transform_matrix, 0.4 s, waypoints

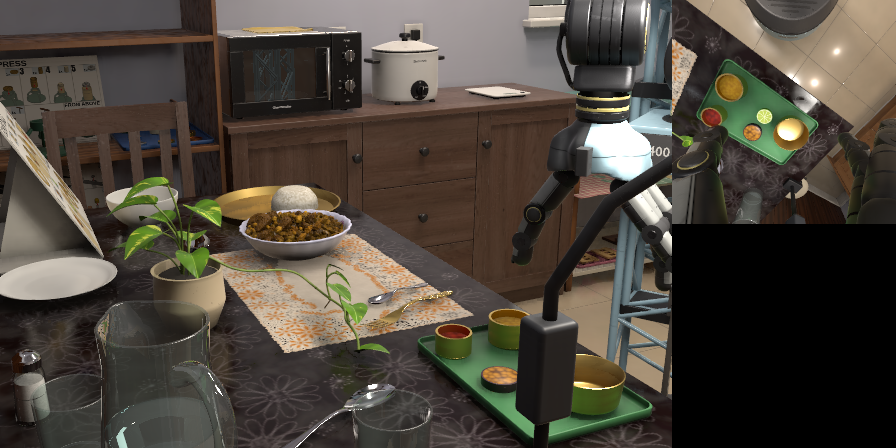R 642 -22 165, 0 1 -100, 0 100 1, 151, tips 0 -89 176, 30 122 159, 0 86 179, -30 122 159. Base. Camera 1566 238 500, -78 -54 -30, -57 82 -1
matrix: -1.000 0.000 -0.002 0.642 0.000 1.000 0.015 -0.022 0.002 0.015 -1.000 0.165; gripper: 0.151; thumb: 0.000 -0.089 0.176; index: 0.030 0.122 0.159; middle: 0.000 0.086 0.179; ring: -0.030 0.122 0.159
base: 0.000 0.000 0.000

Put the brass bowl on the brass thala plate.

matrix: -1.000 0.000 -0.004 0.686 0.000 1.000 0.024 -0.007 0.004 0.024 -1.000 0.121; gripper: 0.121; thumb: 0.000 -0.074 0.176; index: 0.030 0.125 0.156; middle: 0.000 0.069 0.178; ring: -0.030 0.125 0.156
